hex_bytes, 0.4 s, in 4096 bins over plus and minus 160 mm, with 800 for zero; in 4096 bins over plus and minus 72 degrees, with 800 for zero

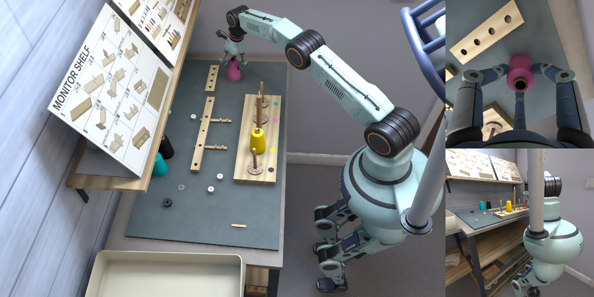R -37 1102 1321, -14 98 12, 92 8 38, 44, tips 0 -29 147, 27 15 147, -27 16 147. Base. Camera 2053, -6 79 61, 100 8 0

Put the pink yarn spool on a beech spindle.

7FE7FE7FA800800800D068008647B77557A47988B179A791800800800
